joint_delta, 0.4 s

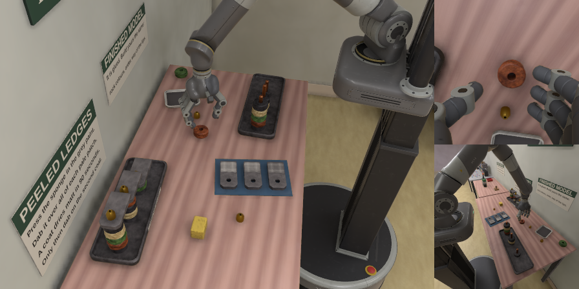R joints -34 49 -18 101 14 40 -42, 574 191 87, -1 -1 -100, 83 56 -1, 68, tips 0 -46 176, 30 44 178, 0 45 178, -30 44 178. Torso joints 912. Base. Camera 183 1253 1027, 22 -69 -69, -95 -32 2

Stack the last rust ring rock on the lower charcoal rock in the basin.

R504514508487505490499501t500500500i500500500m500500500r500500500 B500500500
